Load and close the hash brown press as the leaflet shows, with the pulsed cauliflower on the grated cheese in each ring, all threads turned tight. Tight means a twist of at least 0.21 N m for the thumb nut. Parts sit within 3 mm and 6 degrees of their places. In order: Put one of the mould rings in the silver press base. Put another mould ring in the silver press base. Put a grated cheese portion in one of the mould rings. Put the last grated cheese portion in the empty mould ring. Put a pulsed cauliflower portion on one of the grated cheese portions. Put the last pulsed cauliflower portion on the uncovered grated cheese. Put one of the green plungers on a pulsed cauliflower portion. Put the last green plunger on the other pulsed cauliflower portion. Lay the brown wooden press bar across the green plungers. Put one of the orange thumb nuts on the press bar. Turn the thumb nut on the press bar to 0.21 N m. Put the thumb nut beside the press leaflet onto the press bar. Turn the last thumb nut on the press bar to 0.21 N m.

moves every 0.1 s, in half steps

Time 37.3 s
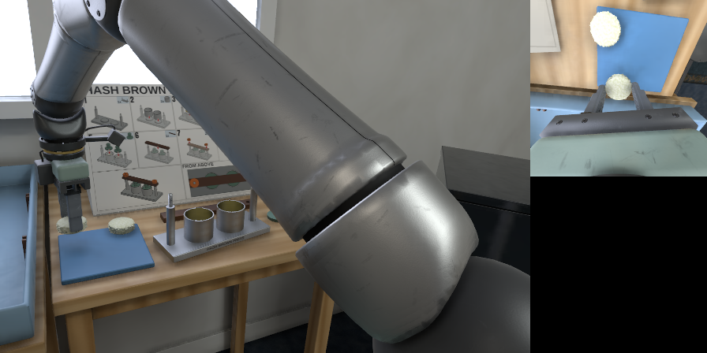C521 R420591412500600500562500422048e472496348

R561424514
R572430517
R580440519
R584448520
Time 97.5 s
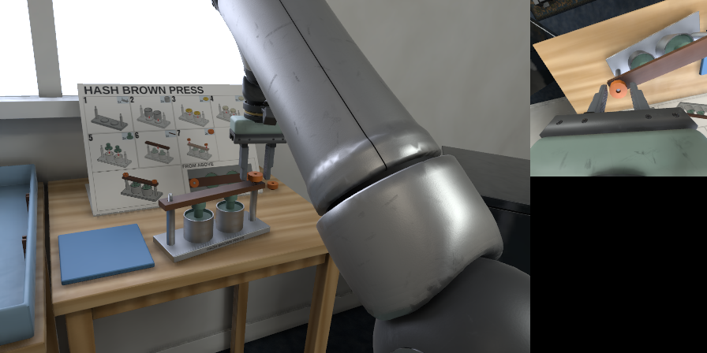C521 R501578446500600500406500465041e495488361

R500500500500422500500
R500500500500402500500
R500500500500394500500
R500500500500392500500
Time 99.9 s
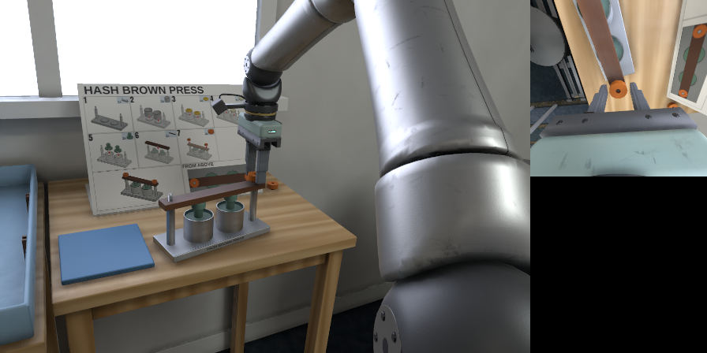C521 R501578446500600500447500585041e532484369

R500500500500392500500e535510508
R500500500500390500500
R500500500500390500500
R500502500500394500500
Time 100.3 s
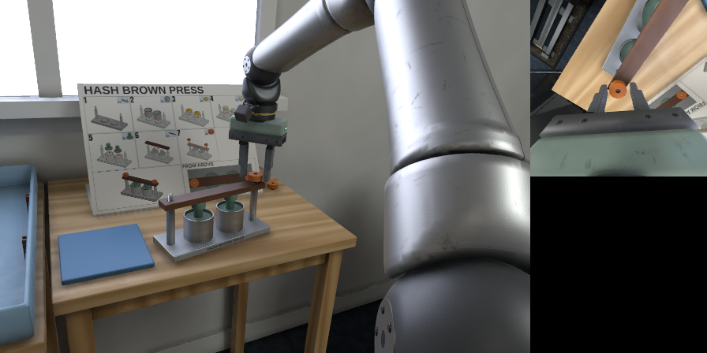C521 R501578446500600500402500517041e539486371

R502502501500414500500
R500500500500436500500
R498500499500466500500
R500500500500490500500
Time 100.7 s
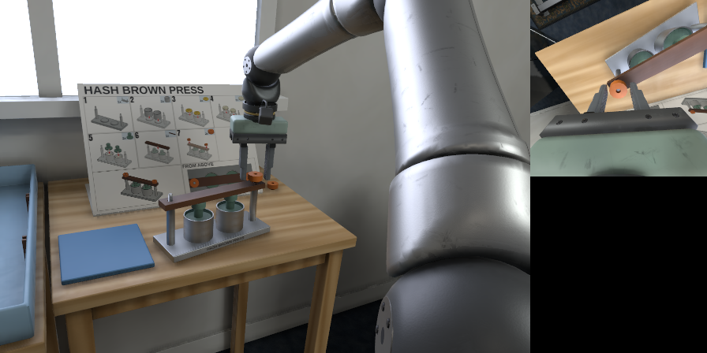C521 R501578446500600500402500478041e543488372

hold
R500500500500500500460
hold
hold
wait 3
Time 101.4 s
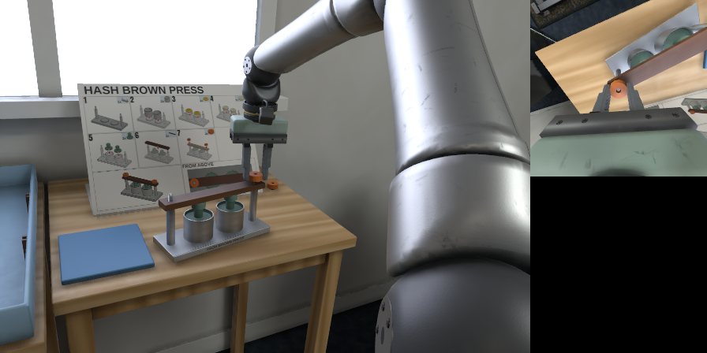C521 R501578446500600500403500478029e543488372

R500500500500526500500
R500500500500554500500
R500500500500578500500
R498500499500598500500
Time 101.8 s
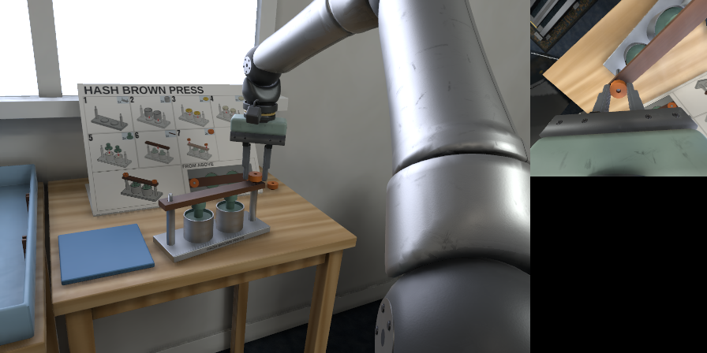C521 R501578446500600500401500514029e540487372

R498500499500608500500
R498500499500608500500
R498500499500610500500
R498500499500610500500
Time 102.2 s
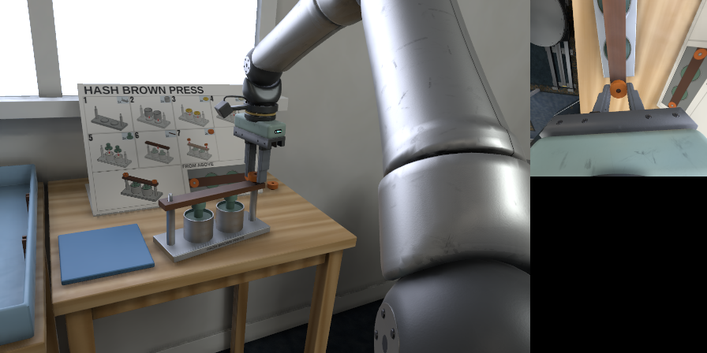C521 R501578446500600500443500582029e534484370

R498500499500610500500
R498500499500608500500
R498500501500608500500
R498500501500610500500
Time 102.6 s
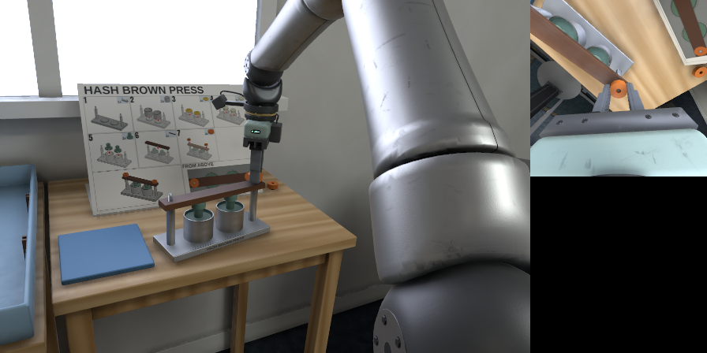C521 R502578446500600500523500597029e527483368

R498500501500610500500
R498500501500608500500
R498500501500608500500
R498500501500610500500
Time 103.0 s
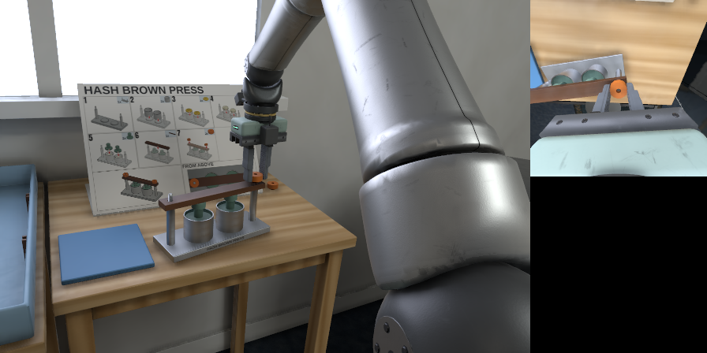C521 R501578446500600500587500549029e521482366

R499500502500610500500
R499500502500608500500
R499500502500608500500
R499500502500610500500
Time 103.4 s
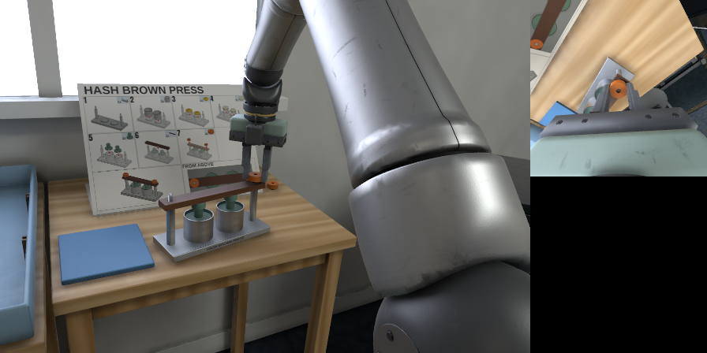C521 R501578446500600500595500468029e514482365

R499500502500610500500
R499500502500608500500
R501500502500610500500
R501500502500608500500
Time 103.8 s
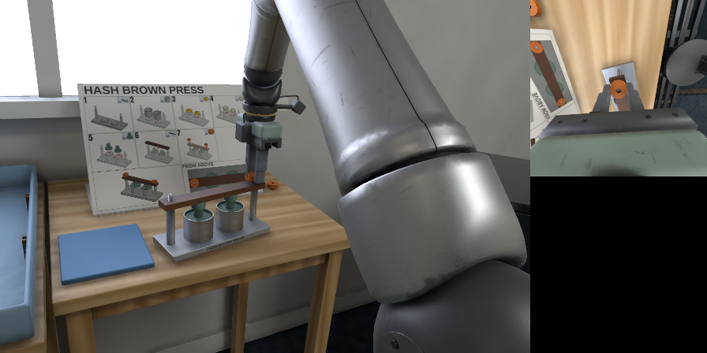C521 R501578446500600500539500408029e508483363

R502500501500608500500
R502500501500610500500
R502500501500610500500
R502500501500610500500
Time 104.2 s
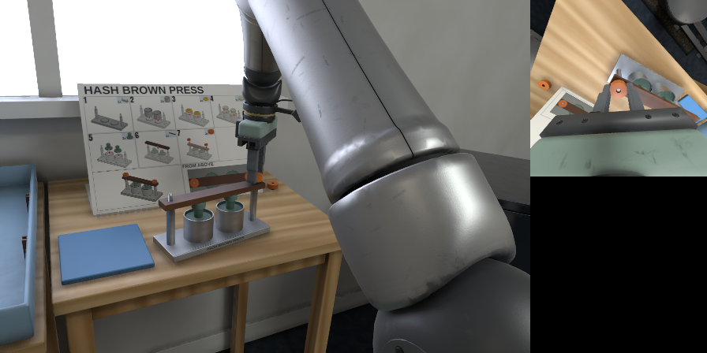C521 R501578446500600500458500409029e501485362

R500500500500608500500
R500500500500604500500
R500500500500588500500
R500500500500564500500
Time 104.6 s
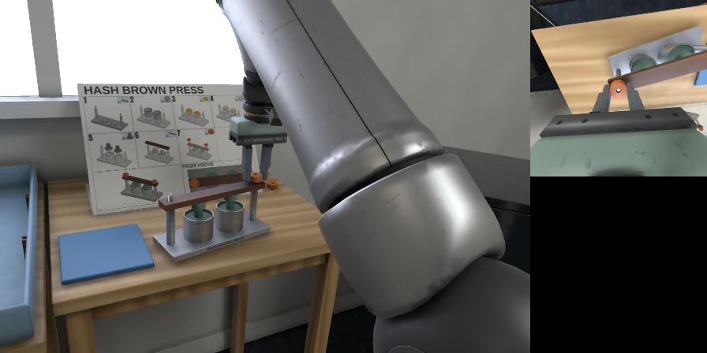C521 R501579446500600500407500463029e495488362

R500500500500534500500
hold
R500500500500502500500
hold
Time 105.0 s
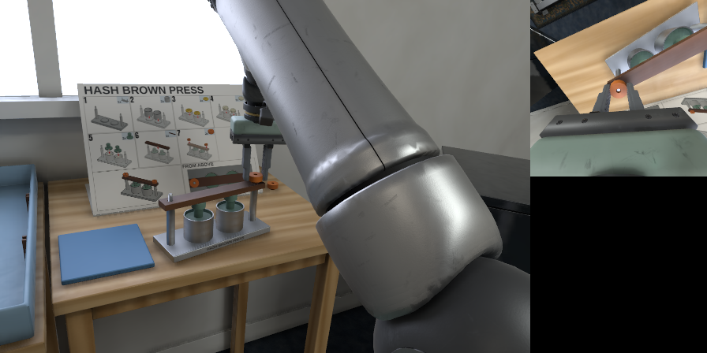C521 R501579446500600500402500478029e494489361

R500500500500500500512
hold
hold
hold
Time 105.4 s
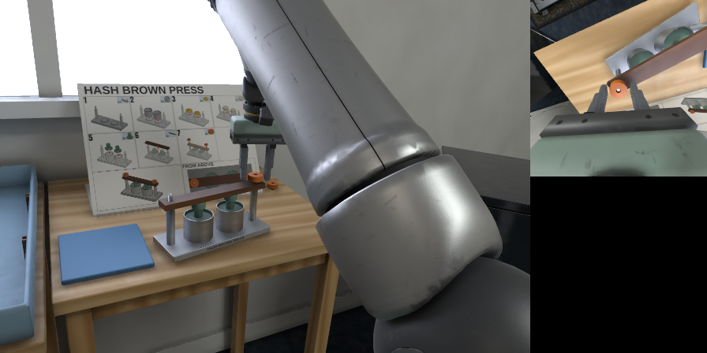C521 R501578446500600500402500478041e494489361

R501500498500496500500
R501500498500476500500
R500500500500450500500
R499500502500422500500
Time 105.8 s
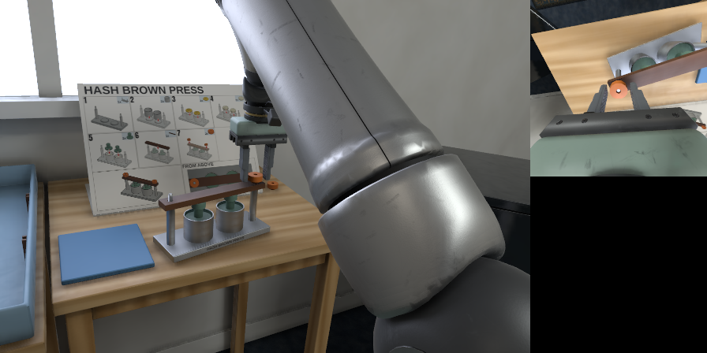C521 R501579446500600500412500453041e496488362

R500500500500402500500
R500500500500392500500
R500500500500390500500
R500500500500392500500
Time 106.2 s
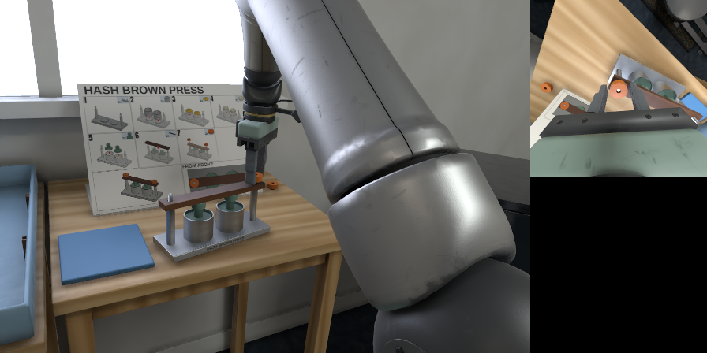C521 R501579446500600500474500403041e502485363

R500500500500392500500
R500500500500392500500
R500500500500392500500
R500500500500390500500
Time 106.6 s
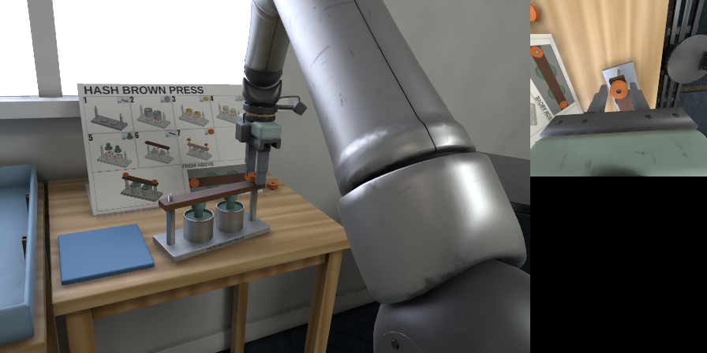C521 R501579446500600500554500416041e508483364

R500500500500390500500
R500498500500392500500
R500500500500392500500
R500500500500390500500
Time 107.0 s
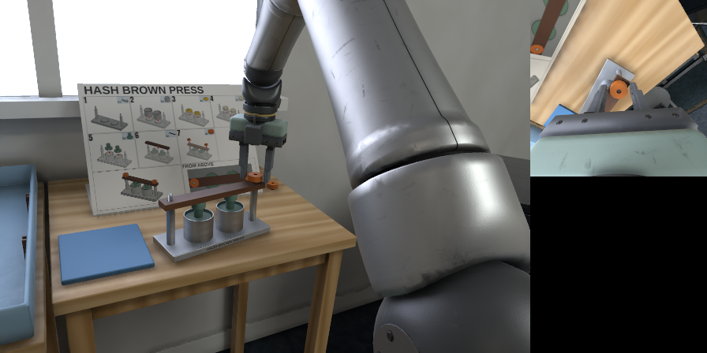C521 R501579446500600500599500484041e515482365

R500500500500392500500
R500500500500392500500
R500500500500390500500
R500500500500392500500
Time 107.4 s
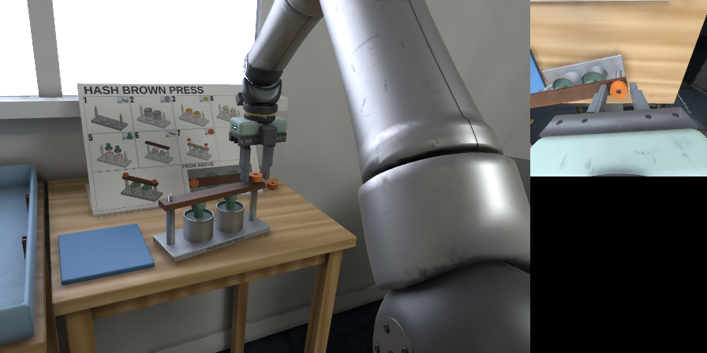C521 R501578446500600500578500562041e521482366

R500500500500396500500
R500500500500412500500
R500500500500436500500
R500500500500466500500
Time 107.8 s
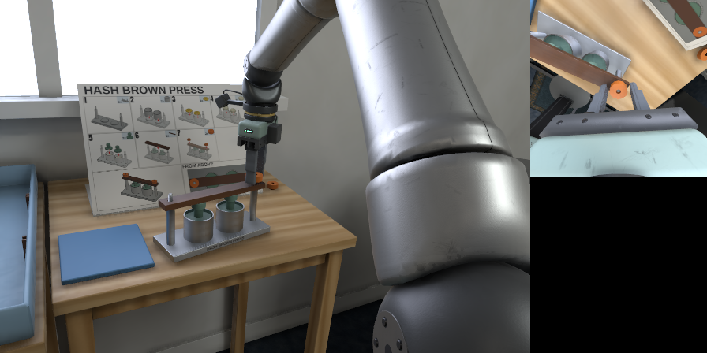C521 R501578446500600500531500595041e526482368

hold
hold
R500500500500500500494
hold
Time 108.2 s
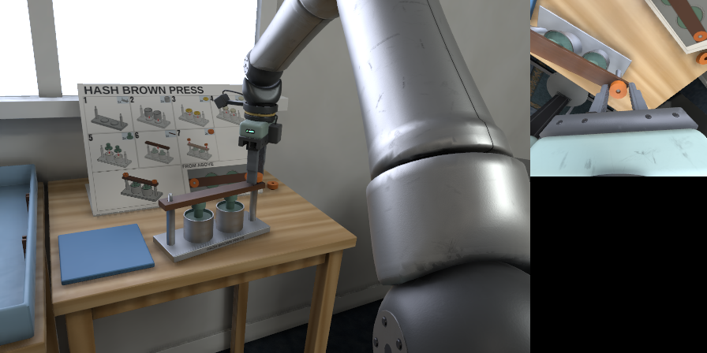C521 R501578446500600500529500596035e527483368

R500500500500500500494
hold
R500500500500500500494
hold
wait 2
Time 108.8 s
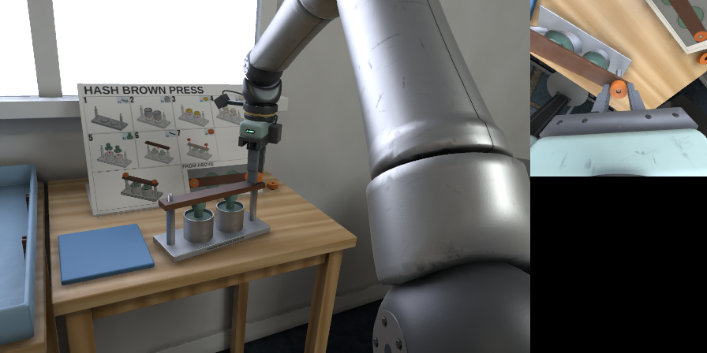C521 R501578446500600500529500596031e527483368

R500500500500522500500
R500500500500546500500
R500500500500566500500
R500500500500580500500
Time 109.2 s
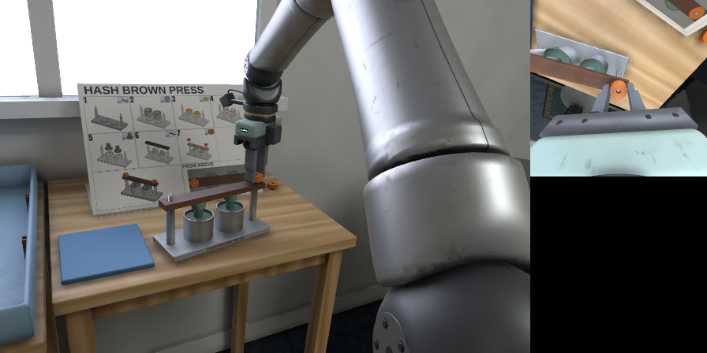C521 R501578446500600500557500582031e524482367

R500500500500586500500
R500500500500586500500
R500500500500586500500
R500500500500586500500
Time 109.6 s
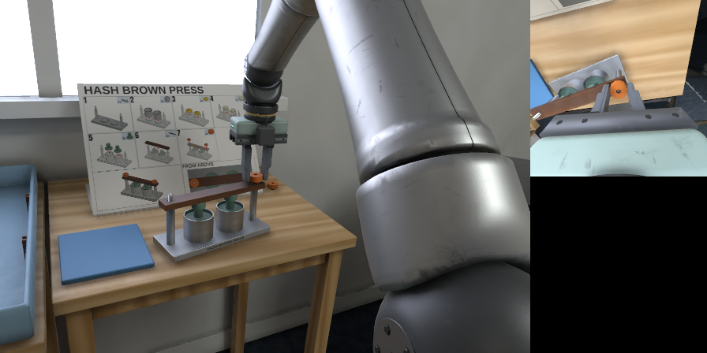C521 R501578446500600500595500530031e519482366

R500500500500586500500
R500500500500586500500
R500500500500586500500
R500500500500586500500
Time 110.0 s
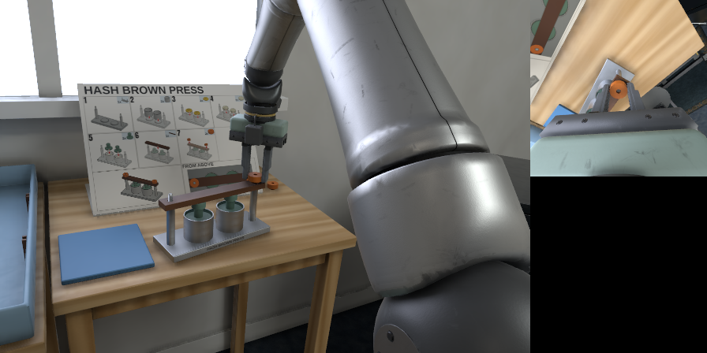C521 R501579446500600500594500465031e514482365

R500500500500586500500
R500500500500586500500
R500500500500586500500
R500500500500586500500
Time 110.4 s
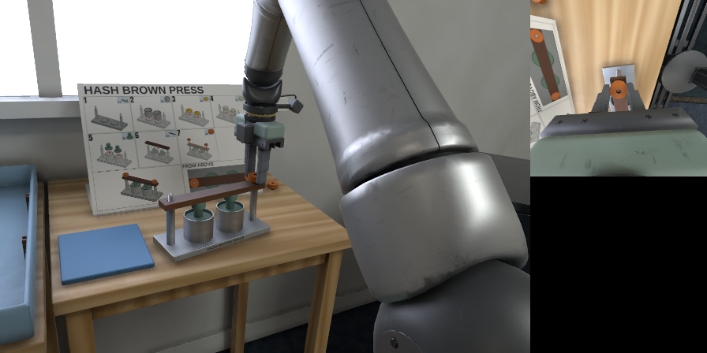C521 R501579446500600500553500415031e509483364

R500500500500586500500
R500500500500586500500
R500500500500586500500
R498500499500584500500
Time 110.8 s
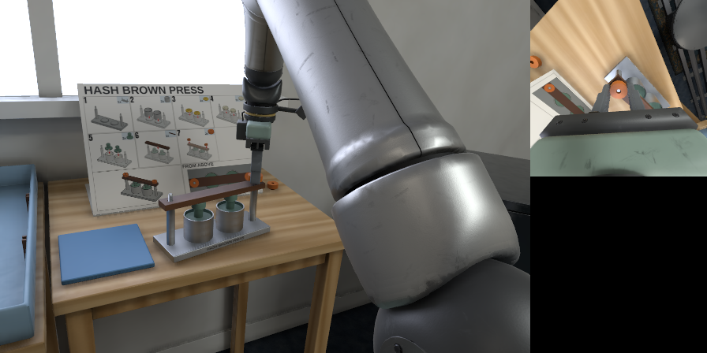C521 R501579446500600500490500400030e504485363

R498500501500572500500
R499500502500556500500
R500500500500532500494
hold
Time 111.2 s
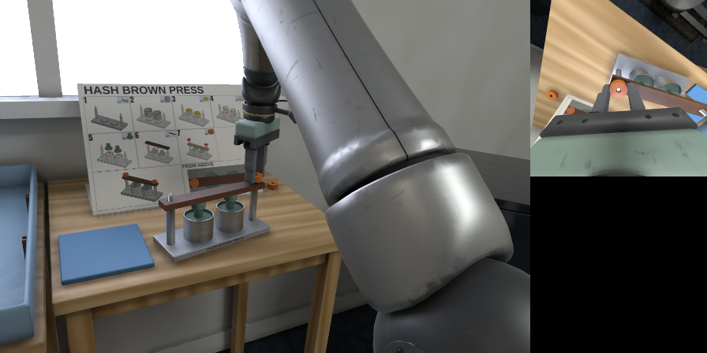C521 R501579446500600500452500412031e500486362

hold
hold
hold
R502500501500516500500
R502500501500530500500
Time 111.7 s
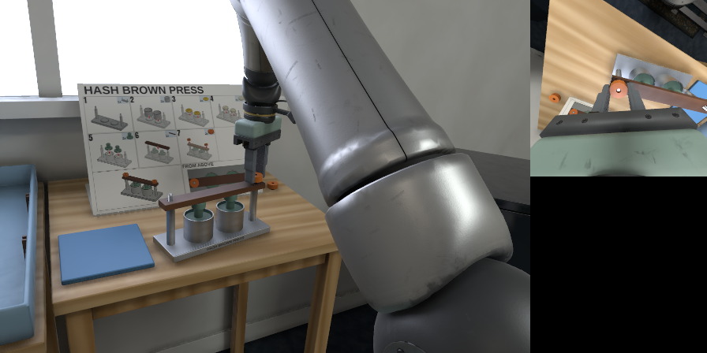C521 R501579446500600500446500416031e500486362

R500500500500546500500
R500500500500556500504
R500500500500550500500
R500500500500538500500
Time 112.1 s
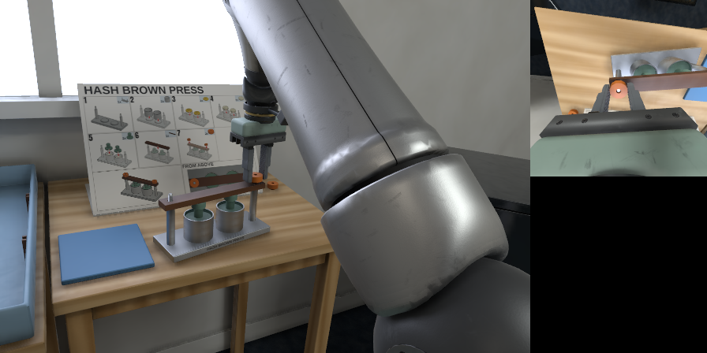C521 R501579446500600500422500438031e498487362

R499500502500520500500
R500500500
R500500500500500500504
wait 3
R500500500500500500514
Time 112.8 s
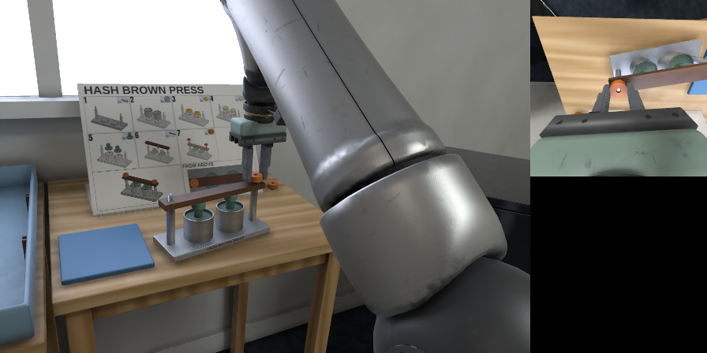C521 R501579446500600500417500445030e497488362

hold
hold
hold
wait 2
R498478501500498500500
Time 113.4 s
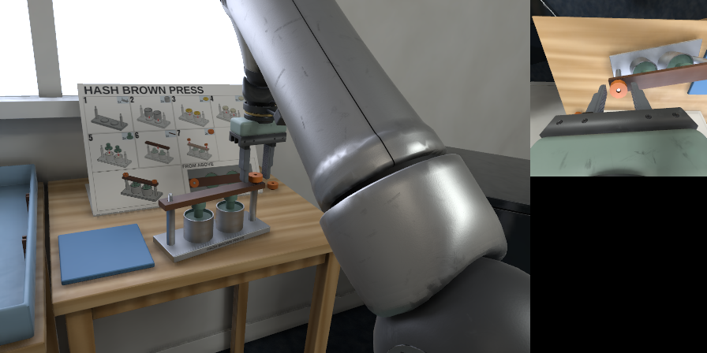C521 R501578446500600500417500445044e497488362

R495456503501492498500
R491454504501480498500
R485466508498470499500
R485476508498464499500
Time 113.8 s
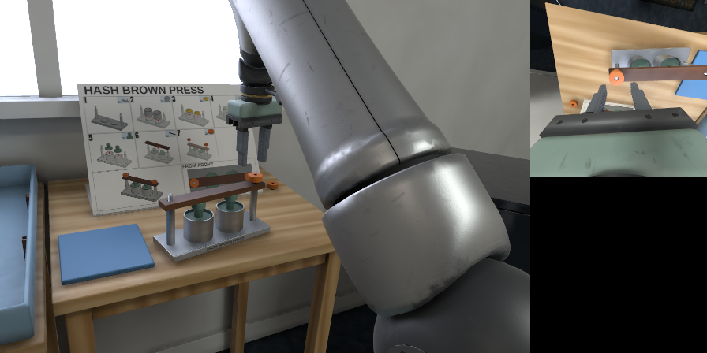C521 R499569448501600499427500431044e498486361

R486482506498464499500
R486484504499464498500
R486488504499462498500
R486490506499462498500
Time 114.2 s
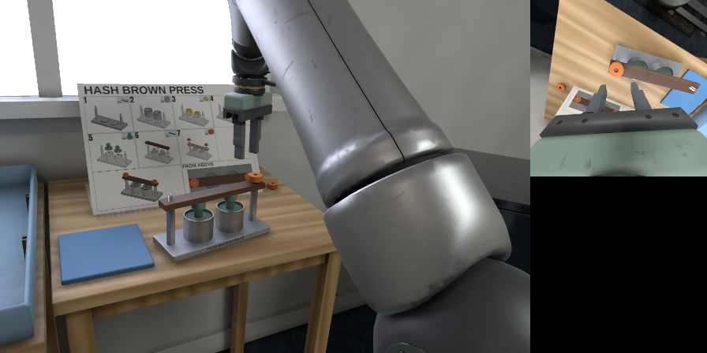C521 R496566449502600499450500413044e499486361

R487490509498464499500
R487492509498464499500
R486492506501464498500
R483492508501464498500
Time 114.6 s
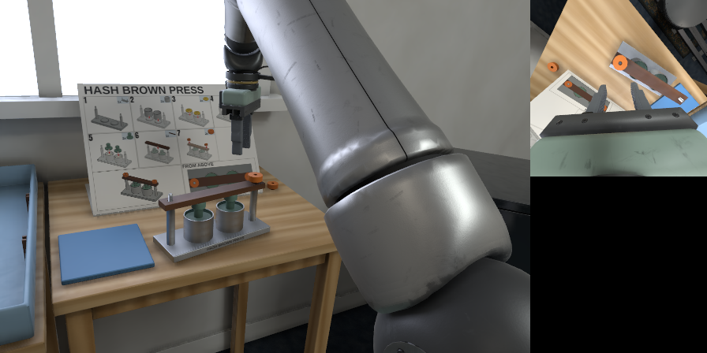C521 R492564450504600499476500403044e499487363

R483490508501464498500
R483492508499464498500
R483494508499464498500
R485496510501464498500
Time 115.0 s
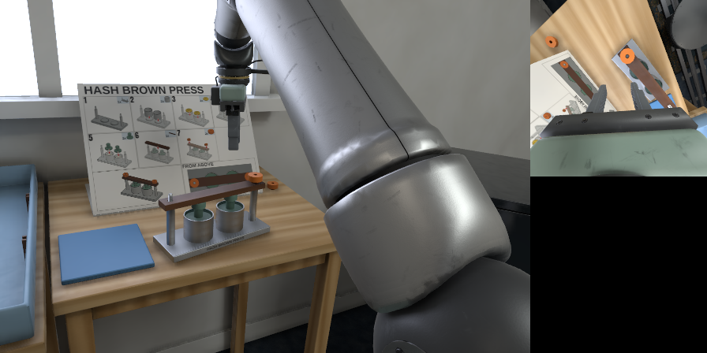C521 R489562452506600500504500400044e499488364

R485496508501464498500
R483496508501462498500
R483496509501462498500
R483494509501464498500
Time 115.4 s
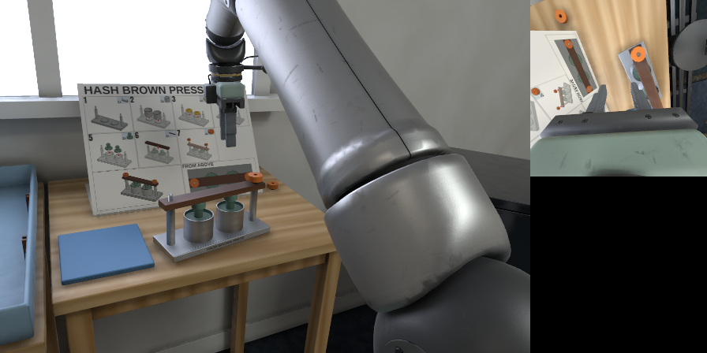C521 R485561454507600503532500405044e499489365

R483496508501464498500
R483498508501464498500
R481498509501464498497
R483498509501464498497
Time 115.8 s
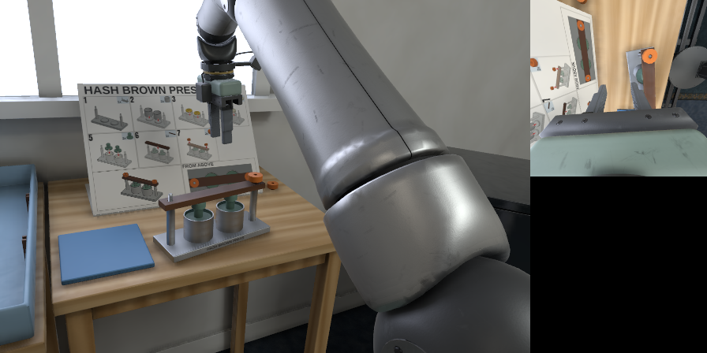C521 R481561456508600505557500418041e499491366

R483500509502464499500
R483500509502464501500
R483498509501464498500
R483498509502464499500
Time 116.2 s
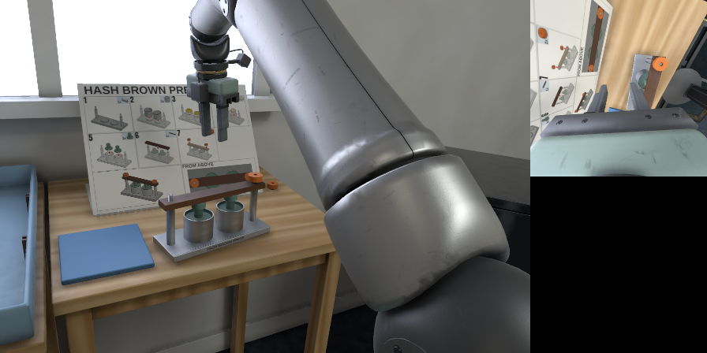C521 R477561458507599508578500437041e499492367

R481500509502462501500
R483500509502462499500
R483502509502464499500
R479502508502464501500
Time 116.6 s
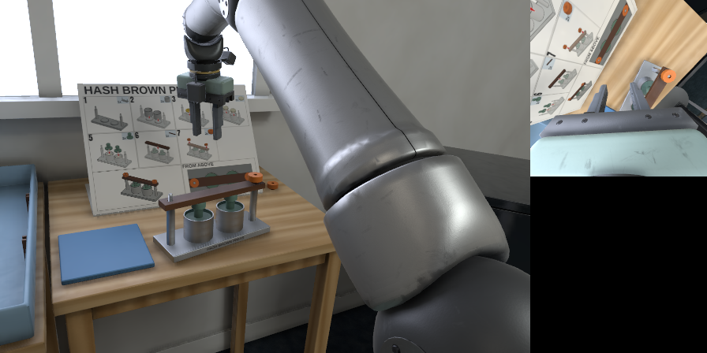C521 R473561460504599511592500462041e499493368

R481502509502464499500
R481502509502464499500
R481502509502464501500
R483504509502464501500
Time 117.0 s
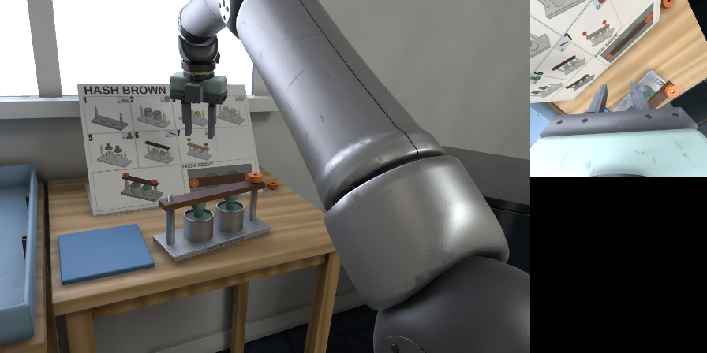C521 R469561462501599514599500489041e499495369

R483504509502464499500
R481504507502462499500
R481504507502462501500
R481506507502464501500
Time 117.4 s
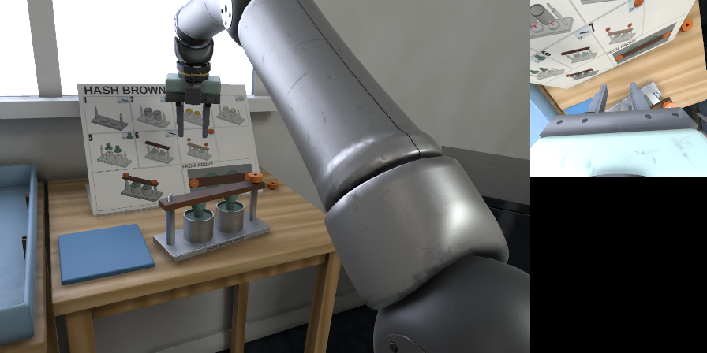C521 R465562464497599515598500518041e500497371

R483508509502464501500
R481508509502464501500
R481508509502464501500
R476516510502466501500
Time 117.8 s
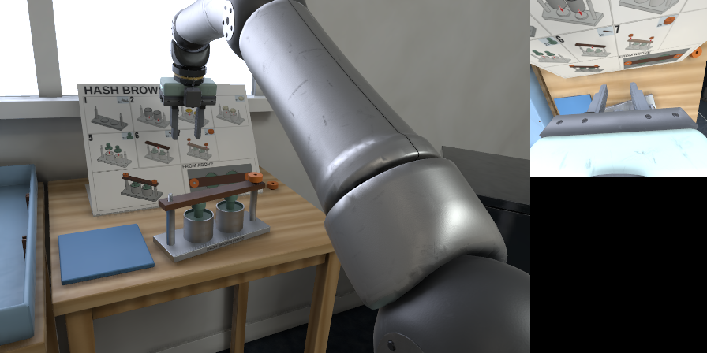C521 R460564466493599515590500544041e500501373

R474524511501468502500
R481532509500480500500
R490532505500492500500
R496522501
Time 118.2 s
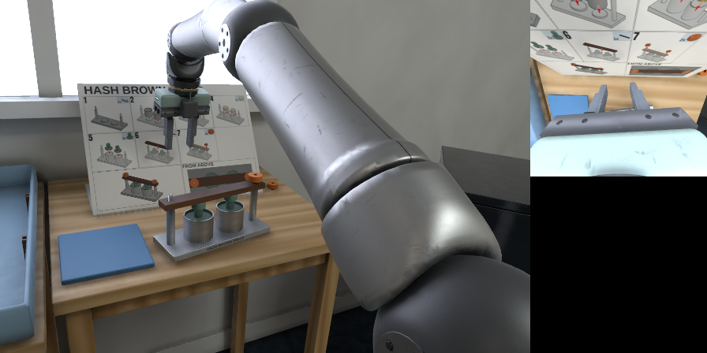C521 R457570467491599514583500555041e499507376

hold
hold
hold
hold
B500494500
